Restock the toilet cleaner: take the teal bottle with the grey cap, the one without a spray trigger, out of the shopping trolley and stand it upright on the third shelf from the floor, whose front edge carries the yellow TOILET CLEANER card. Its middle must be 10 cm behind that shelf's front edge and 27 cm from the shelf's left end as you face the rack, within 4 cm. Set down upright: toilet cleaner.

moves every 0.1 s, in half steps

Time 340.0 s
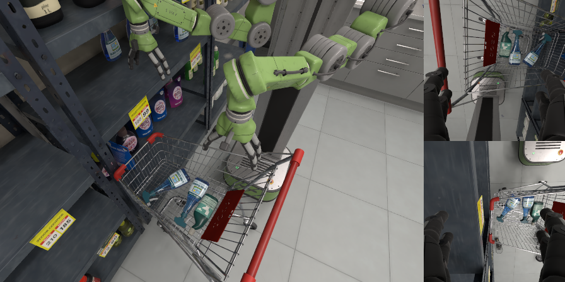C552 R443624436500600500590500457126t518426647i518574647m482574647r482426647e511589463 L518624339500600500410500543126t518574647i518426647m482426647r482574647e578577387

R503498501 L505498502
R507506492500492500500t500506500i500494500m500494500r500506500 L511498495500498500500
R513518481498478501500t500512500i500489500m500489500r500511500 L519498484500496500500
R520530467498466501500t500511500i500489500m500489500r500511500 L528498474500494500500
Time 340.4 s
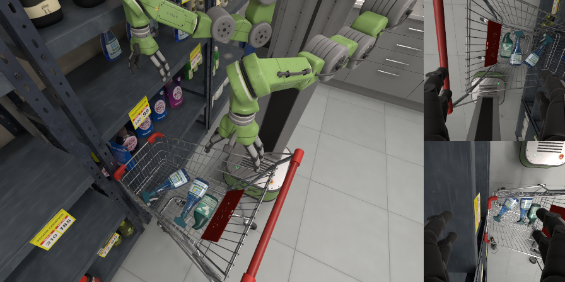C552 R445627433500600499594500467114t518435647i518565647m482565647r482435647e511590462 L520624337500600500409500542126t518574647i518426647m482426647r482574647e579577386

R525538458498456501500t500509499i500489499m500489499r500511499 L533498467500492500500
R531542453497448499500t500506500i500489500m500489500r500511500 L538500463500490500500
R536546448497444499500t500505500i500496500m500496500r500504500 L541498461500490500500
R537546446497442499500t500506500i500495500m500495500r500505500 L547498458498488501500
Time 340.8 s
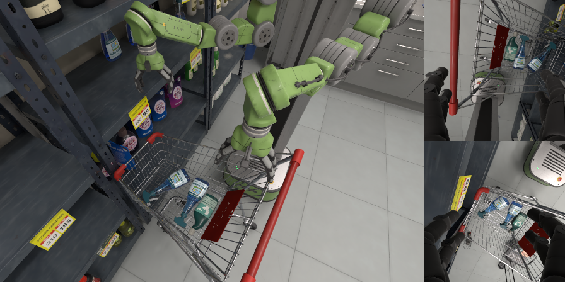C552 R451637422501600498600499505096t518443647i518556647m482556647r482444647e514597459 L528624328500600500406500535126t518574647i518426647m482426647r482574647e582577382

R538546445496440500500t500499500i500496500m500496500r500504500 L551498457498488501500
R539544447496440500500t500506501i500481500m500481500r500519500 L554498455500486500500
R541544446497440499500t500501500i500499500m500499500r500501500 L554498455500486500500
R541544446497440499500t500505500i500495500m500495500r500505500 L557498456500488500500
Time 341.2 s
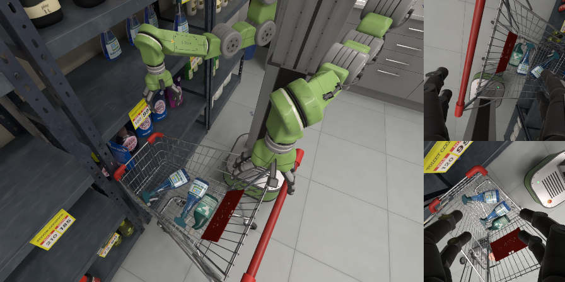C552 R459647410503600498587498549083t518447647i518546647m482546647r482454647e518602456 L539624318500600500403500525126t518574647i518426647m482426647r482574647e588577377

R543544445496440500500t500500499i500508499m500508499r500492499 L558498458500488500500
R542544443496442500500 L559498460500486500500
R542544443496442500500i500505500m500505500r500495500 L559498462500486500500
R541544441496440500500 L560498463500488500500
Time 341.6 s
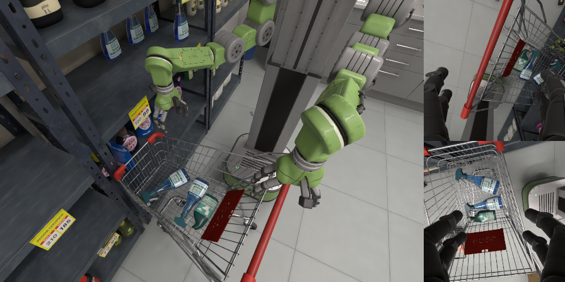C552 R468657397505600497557499582089t518447646i518552647m482552647r482448647e520606452 L551623309500600500401500515126t518574647i518426647m482426647r482574647e594577372

R539546442496440500500 L561498465500488500500
R539546440496442500500 L564500466498488501500
R538546439497442499500 L564500466498486501500
R538548439497440499500 L565498468499486498500
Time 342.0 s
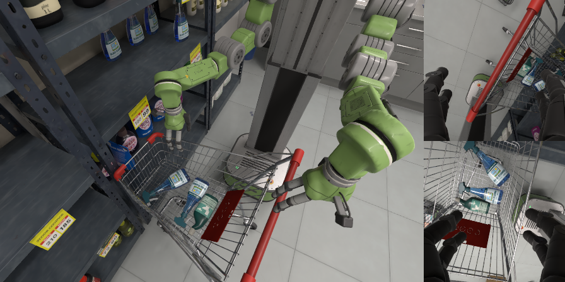C552 R476667383507600498515500599089t518447646i518552647m482552647r482448647e521608445 L564624301499600500400499506126t518574647i518426647m482426647r482574647e600577368

R537548437496440500500 L564498471499488498500
R535548438495442498500 L564498472500488500500
R535548438496442500500 L565498474500486500500
R535548438496440500500 L566498476500486500500
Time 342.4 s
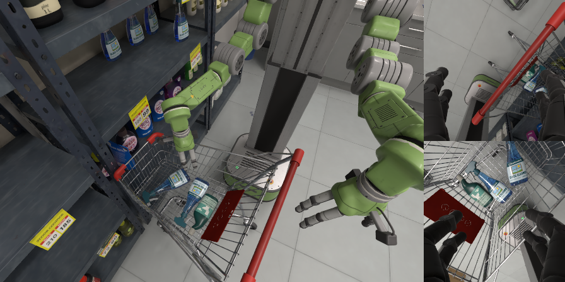C552 R483679369509600500471502596089t518447646i518552647m482552647r482448647e520609435 L577624294500600500400500496126t518574647i518426647m482426647r482574647e607577364

R533546438496440500500 L565500479500488500500
R531544439494442501500 L560498481500490500500
R532544441496442500500 L554498484500490500500
R530540446496446500500 L550498488499490498500
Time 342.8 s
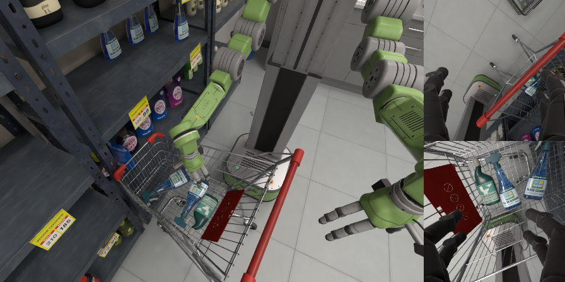C552 R490689356509600502432505574089t518447646i518552647m482552647r482448647e519606422 L590624289499600500401499488126t518574647i518426647m482426647r482574647e614577362

R525532453496452500500 L544498491499492498500
R521526464496462500500 L537498494500492500500
R518520472496470500500 L531496496500494500500
R513510485497480499500 L522498499500496500500
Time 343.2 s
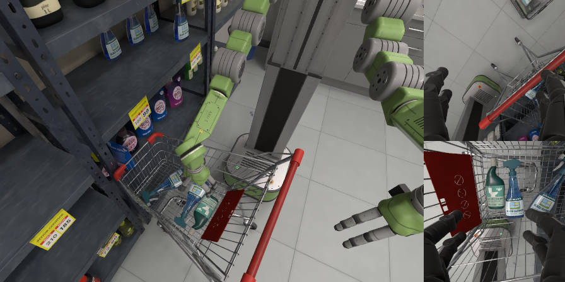C552 R495695347509600503415506552089t518447646i518552647m482552647r482448647e518599410 L597624287500600500402500483126t518574647i518426647m482426647r482574647e618577360

R505500497e499494489 L510498502
hold
R502498510500500500500
hold
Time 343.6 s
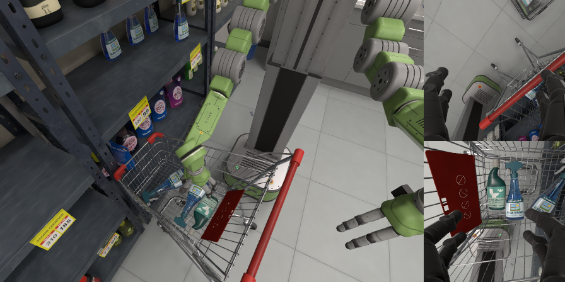C552 R495695347509600503414507551089t518447646i518552647m482552647r482448647e518599409 L598624287500600500402500482126t518574647i518426647m482426647r482574647e618577360

hold
hold
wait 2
L502496508
hold
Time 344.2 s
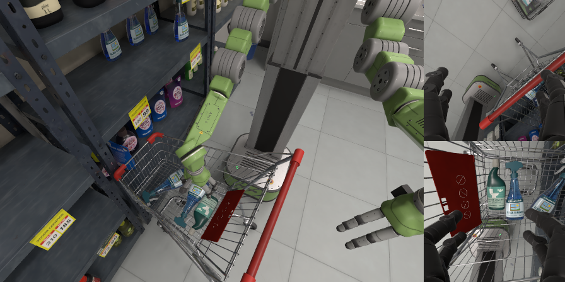C552 R495695347509600503414506551089t518447646i518552647m482552647r482448647e518599409 L598624287500600500402500482126t518574647i518426647m482426647r482574647e618577360

L502498508
hold
hold
hold
R503498507 L502500504
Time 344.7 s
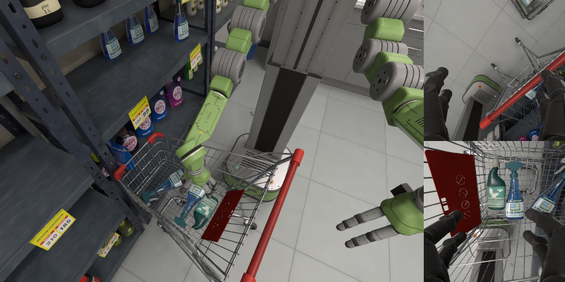C552 R495695347509600503414507551089t518447646i518552647m482552647r482448647e518599409 L598624287500600500402500482126t518574647i518426647m482426647r482574647e618577361

R502506508e501512502 L500506504e497508495
R502514508e501522502 L500516504e498518496
R503524507e500530500 L501526506e498526496
R503532505e500536500 L502534504e498534496
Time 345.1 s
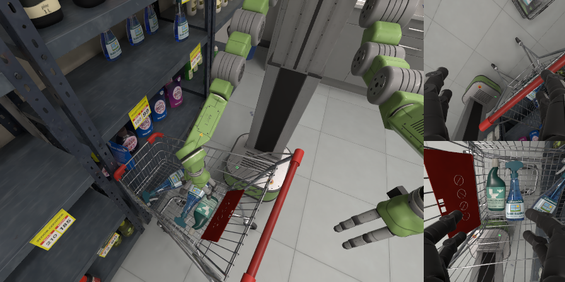C552 R495699347509600503414507551089t518447646i518552647m482552647r482448647e518603409 L598627287500600500402500482126t518574647i518426647m482426647r482574647e618581361

R503542507e499542498 L502544504e498542496
R503548505e499544498 L502550504e498548496
R503552505e500544500 L500554504e498550496
R503548505e500546500 L500550504e498548496
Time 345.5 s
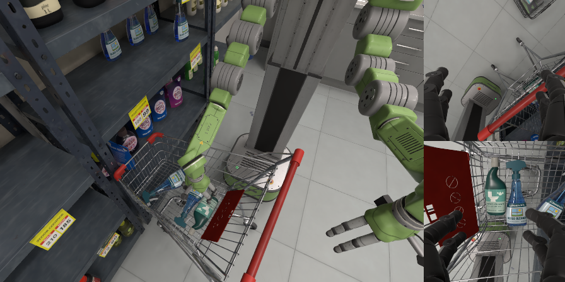C552 R495710347509600502414507551089t518447646i518552647m482552647r482448647e518613409 L598639287500600500402500482126t518574647i518426647m482426647r482574647e618592361

R501544506e501546502 L500544504e498546496
R501540506e500546500 L503542505e498544496
R501540506e500546500 L503542505e498542496
R503540505e500544500 L500542504e498542496
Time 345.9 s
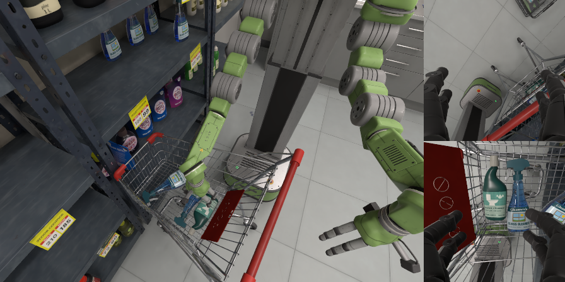C552 R495720347509600502414507551089t518447646i518552647m482552647r482448647e518623409 L598649287500600500402500482126t518574647i518426647m482426647r482574647e618602361

R503542505e500544500 L500542504e497542495
R503542505e500546500 L500542504e498542496
R503544505e501548502 L502546504e498546496
R502544504e501546502 L502546504e498546496
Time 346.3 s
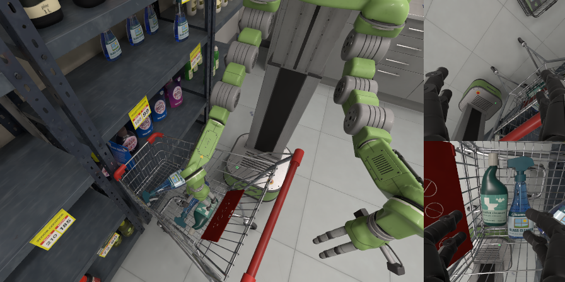C552 R495731347509600502414507551089t518447646i518552647m482552647r482448647e518633409 L598659287500600500402500482126t518574647i518426647m482426647r482574647e618612361

R502542504e500546500 L502544504e498544496
R501540506e500544500 L500540504e498542496
R501540506e500546500 L500542504e498542496
R503542505e501546502 L500544504e498544496
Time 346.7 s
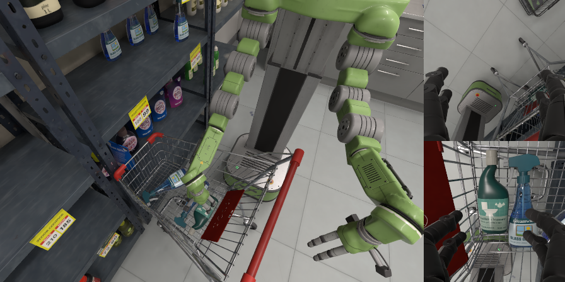C552 R495740347509600502414507551089t518447646i518552647m482552647r482448647e518642409 L598669287500600500402500482126t518574647i518426647m482426647r482574647e618622361

R503542505e501546502 L502544504e498544496
R503542505e500546500 L502542504e498544496
R500542504e500546500 L502542504e498544496
R502542504e500546500 L500544504e498544496
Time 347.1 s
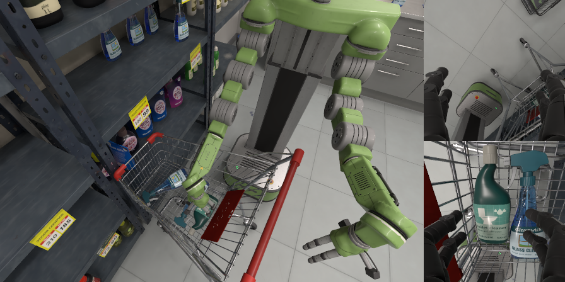C552 R495750347509600502414507551089t518447646i518552647m482552647r482448647e518653409 L598678287500600500402500482126t518574647i518426647m482426647r482574647e618632361

R503538505e500544500 L500540504e498540496
R503530505e501544502 L500532504e498534496
R500518504e501532502 L502520504e498524496
R503510505e501516502 L502510504e498514496
